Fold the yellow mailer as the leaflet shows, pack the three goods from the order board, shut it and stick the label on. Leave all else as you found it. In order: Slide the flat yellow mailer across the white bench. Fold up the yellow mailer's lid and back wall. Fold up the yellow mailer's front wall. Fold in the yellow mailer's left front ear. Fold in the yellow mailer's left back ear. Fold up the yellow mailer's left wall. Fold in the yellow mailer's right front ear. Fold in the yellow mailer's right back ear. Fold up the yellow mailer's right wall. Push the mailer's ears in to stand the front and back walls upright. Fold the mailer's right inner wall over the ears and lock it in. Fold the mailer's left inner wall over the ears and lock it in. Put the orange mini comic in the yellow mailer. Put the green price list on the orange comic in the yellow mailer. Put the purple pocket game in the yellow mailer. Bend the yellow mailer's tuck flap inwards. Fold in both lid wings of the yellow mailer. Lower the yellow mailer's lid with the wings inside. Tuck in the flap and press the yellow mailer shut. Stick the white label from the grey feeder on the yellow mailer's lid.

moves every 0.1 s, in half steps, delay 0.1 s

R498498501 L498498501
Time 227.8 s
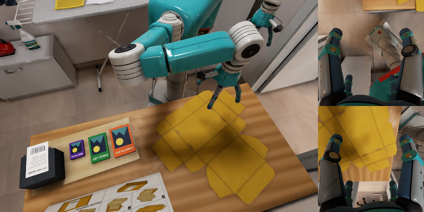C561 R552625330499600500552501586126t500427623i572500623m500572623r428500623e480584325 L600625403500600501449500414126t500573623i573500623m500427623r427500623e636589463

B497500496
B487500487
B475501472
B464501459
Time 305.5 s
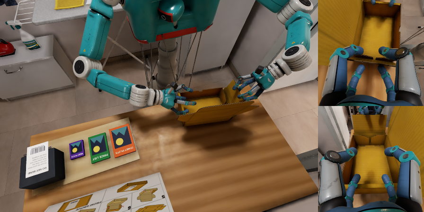C561 R530655338593536511483566427073t500457623i542500623m500543623r457500623e420641372 L583646343431570479432449554044t500529623i528500623m500472623r471500623e643609424

L592534516491500530500
L590528516492500528500r500500499
L588522517494500525500t500499500i499500500m500502500r502500500
L573536516494496519500t500497499i495500499m500505499r505500499
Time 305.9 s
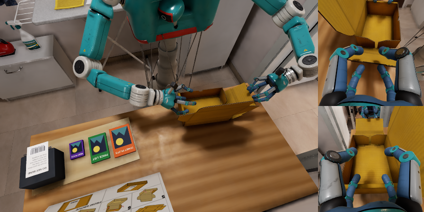C561 R530655338593536511483566427073t500457623i542500623m500543623r457500623e420641372 L602652347418552475444439557044t500529623i528500623m500472623r472500623e644618432

L555566513494494515500t500499500i499500500m500501500r500500501
Rm500503499 L518570509497494509500t500496499i494500498m500506498r505500498
L478550499t500488496i483500493m500517493r517500493
L469526496t500498500i499500500m500501500r501500500
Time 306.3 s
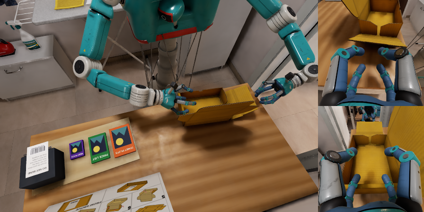C561 R530655338593536511483566427072t500457623i542500623m500543623r457500623e420641372 L613663349414541471450435558038t500527623i525500623m500475623r474500623e641625434

Lt500495499i493500498m500507498r508500498
Rm500504500 L497500499t500505503i508500504m500492504r492500504
hold
Rm500504501 Lr493500502
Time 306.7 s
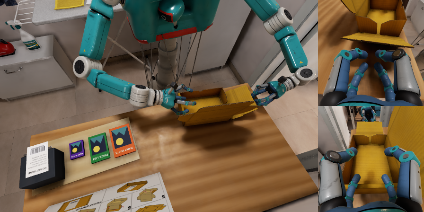C561 R530655338593536511483566427072t500457623i542500623m500543623r457500623e420641372 L609667348414541470450435557025t500521622i518500621m500482621r482500621e640627433

L496506499499500503500
Rr489500499 L489514497498500507500t500501500m500498500r498500500
L477498495499502504500t500509500i509500500m500490500r491500500
Rm500503500 L470466493499502498500t500517500i518500500m500482500r483500500
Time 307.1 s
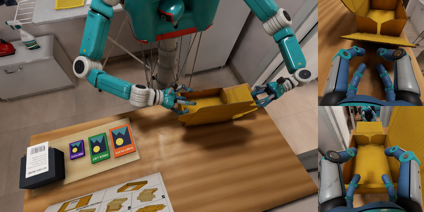C561 R530655338593536511483566427072t500457623i542500623m500543623r457500623e420641372 L608668348413539470451435558035t500525624i524500623m500476623r476500623e639629433

L466450494500502494500t500522500i523500500m500477500r477500500
L467458496502502493500t500517500
L466466494502502493500t500513499
Rm500502500r488500500 L466472494502502493500t500508499
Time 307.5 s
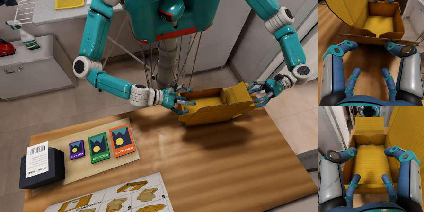C561 R530655338593536511483566427072t500457623i542500623m500543623r458500623e420641372 L601661347414541472450436558076t500545624i544500624m500455624r456500623e641626434

L462474494503502495500t500506499
L460478494503502495500
L453482493504502492500t500501500
L446488491503504489500
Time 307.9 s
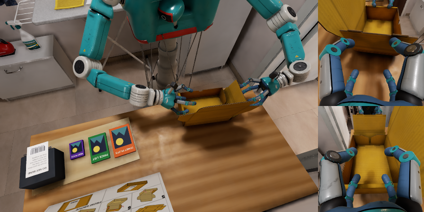C561 R530655338593536511483566427072t500457623i542500623m500543623r457500623e420641372 L593656346415546474448437558088t500552623i548500623m500452623r451500623e642623432

L442496490502506487500t500499500e490482470
L442504490504508486500t500498500
L451510491505506484500
L464514493504506482500t500497500
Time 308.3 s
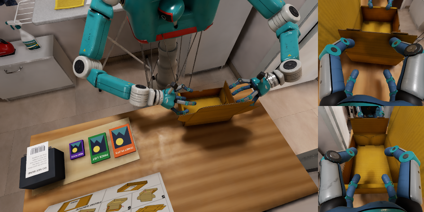C561 R530655338593536511483566427072t500457623i542500623m500543623r457500624e420640372 L582655344419554479445441559087t500552623i548500623m500451623r451500623e640620426

Rm500502499 L475516494504506480500
L479520494506504479500t500496500
Rr489500499 L482522496505504477500
Rm500502500 L484522497505506477500t500496501i499500500m500501500r502500500
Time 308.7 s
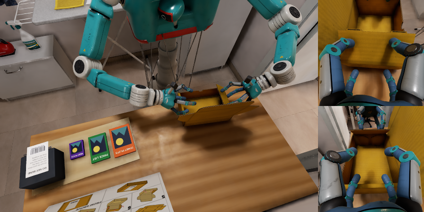C561 R530655338593536511483566427072t500457623i542500623m500543623r457500624e420641372 L575659343427566484439447559087t500551623i548500623m500451623r451500623e636617420

L488516496506508462500t500491500i488500499m500511499r512500499
L487510494511508444500t500480497i471500494m500529494r529500494
L491506492510506442500t500467490i453500482m500546482r545500482
Rm500502501 L494508494507502453500t500472490i458500482m500539482r540500482
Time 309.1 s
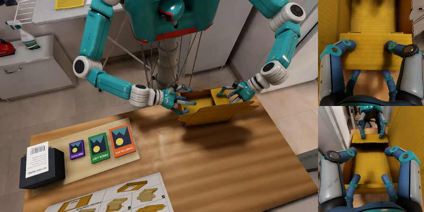C561 R530655338593536511483566427072t500457623i542500623m500542623r458500623e420641372 L573663342448585491429463560066t500541622i541500622m500461622r460500622e632609412

L488508496507500464500t500489496i479500492m500524490r524500490
L482510498506500466500t500505504i493500499m500510497r510500498
Rr490500500 L488510496506500468500t500506504i495500499
L496516495506500468500t500503502i493500499m500508498r508500498
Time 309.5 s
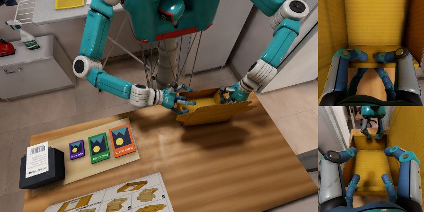C561 R530655338592536511483566427072t500457623i542500623m500543623r456500623e420640372 L574665341477597496421484559024t500519616i518500616m500482617r482500616e624601404

Rr491500500 L497514492509500459500t500498499i492500497m500509497r509500497
L499510490511500446500t500496498i490500496m500509496r510500495
Rr492500500 L503512489510498442500i489500496m500511495r511500494
L506516492510498448500t500497499i488500497m500513493r513500493
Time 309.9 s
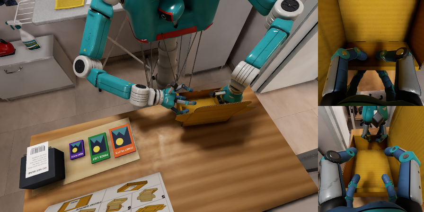C561 R530655338593536511483566427072t500457623i542500623m500543624r456500624e420641372 L573666340508600501420506560025t500520618i519500616m500482618r482500618e612596396

L509518495507498460500m500514492r515500492
Rm500501499 L511520496507498470500t500497499i488500498m500516490r517500490
Rr491500499 L515522499i487500498m500518489r519500489
Rr491500499 L519522500502498499500t500496499i486500498m500519488r520500487
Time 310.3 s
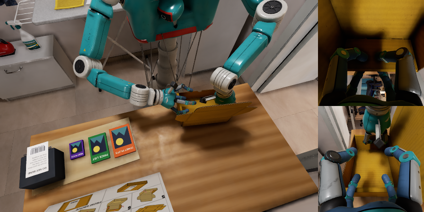C561 R530655339593536511483566427072t500457623i542500623m500543623r457500624e420641372 L573666339537593505425527560026t500519616i518500613m500480620r479500620e597595391

Rm500501500 L522524501499498515500t500495499i486500498m500520487r521500487
L526524502498498530500t500494499i485500497m500521486r522500486
L528524503498498543500t500494498i483500496m500522485r522500485
L530526502496498550500t500493497i482500495r522500486
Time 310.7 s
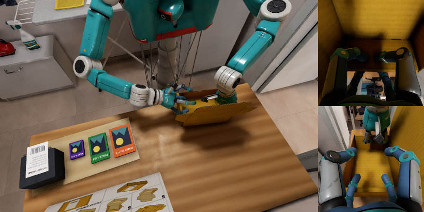C561 R530655339593536511483566427072t500457623i542500623m500542623r458500624e420641372 L574666340526597502422519560024t500519616i518500613m500481618r481500619e604595393

L533526504498498543500t500493496i481500494
Rm500502500r490500499 L537526502499496528500t500492496i479500492m500521487r521500487
L537526502i477500490m500522487r521500487
L537526502505494496500t500491495i475500487m500522486r521500486
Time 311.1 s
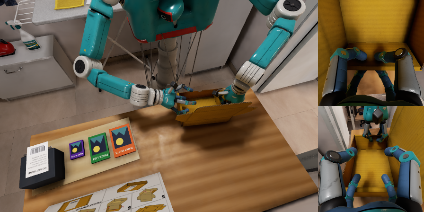C561 R530655339593535511483566427071t500457623i542500623m500542623r458500623e420641372 L575666340495600498421497561021t500518617i520500616m500484617r484500616e618598399

L531526504507494489500
L530528502506496487500
Rr488500499 L522530503
L518534504506496494500
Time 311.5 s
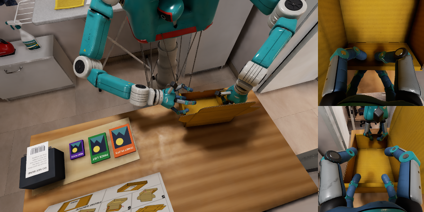C561 R530655339593535511483566427071t500457623i542500623m500542623r459500623e420641372 L577666340497600498420499560021t500518617i520500616m500484617r484500617e619597400

Rm500502501r487500499 L518536504
hold
hold
L512514498506498498500
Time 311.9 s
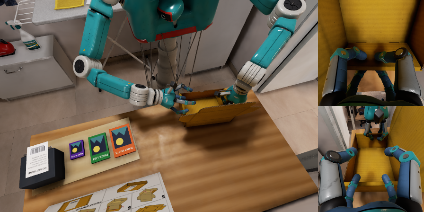C561 R530655339593536511483566427073t500457623i542500623m500544624r457500623e420641372 L577666340499600498420500560021t500518616i520500615m500484617r484500617e618597399

Rm500501500r489500500 L506496494506500498500i476500489m500521486
L504494492t500496499i483500495m500514493r513500493
L503494497t500508504i500500503m500496502r496500502
L500496500t500516507i514500506m500483505r483500506
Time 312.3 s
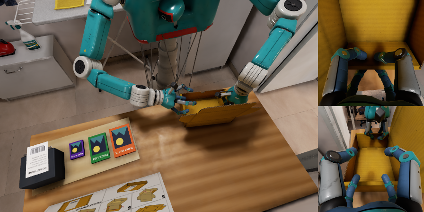C561 R530655338593536511483566427072t500457623i542500623m500543624r457500623e420641372 L578665339500600500421500561020t500517617i519500617m500484618r484500618e617597399

Rm500501499r490500500 Lt500518506i517500506m500480505r480500506
Lt500511503i517500505r483500504
Lt500504501i512500502m500493501r493500501
hold
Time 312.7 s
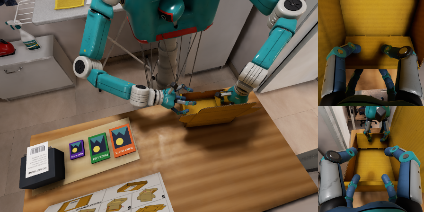C561 R530655338593536511483566427072t500457623i542500623m500543623r457500623e420641372 L578665339500600500420500560056t500535623i536500624m500466623r466500623e617597398

L500502500499500498500
Rr490500501 L498512501500500494500i498500500
Rr491500501 L496524499501500489500i495500499
L497528499
